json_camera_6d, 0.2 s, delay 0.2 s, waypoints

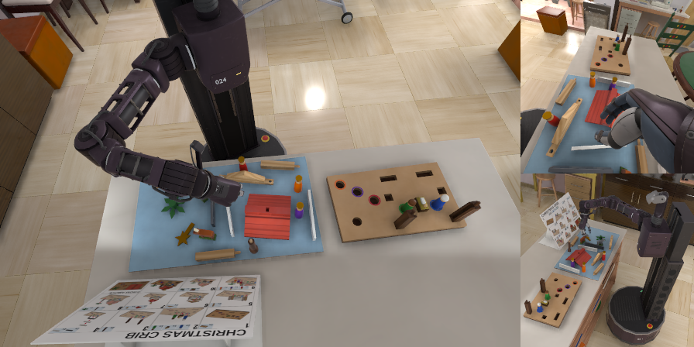R -85 33 757, -10 3 99, 94 32 9, 19, tips 13 24 105, 19 55 105, 5 55 105, -8 34 55, -18 33 50. Base. Camera 1597, -7 -48 -87
{"arm": {"position": [-0.085, 0.033, 0.757], "rotation": [0.312, -0.948, 0.056, 0.945, 0.316, 0.086], "gripper": 0.019, "thumb": [0.013, 0.024, 0.105], "index": [0.019, 0.055, 0.105], "middle": [0.005, 0.055, 0.105], "ring": [-0.008, 0.034, 0.055], "little": [-0.018, 0.033, 0.050]}, "base": [0.000, 0.000, 0.000]}

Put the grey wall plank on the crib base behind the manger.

{"arm": {"position": [-0.145, 0.022, 0.779], "rotation": [0.058, -0.977, 0.207, 0.980, 0.095, 0.173], "gripper": 0.019, "thumb": [0.013, 0.023, 0.105], "index": [0.019, 0.056, 0.105], "middle": [0.005, 0.055, 0.105], "ring": [-0.008, 0.034, 0.054], "little": [-0.017, 0.032, 0.050]}, "base": [0.000, 0.000, 0.000]}
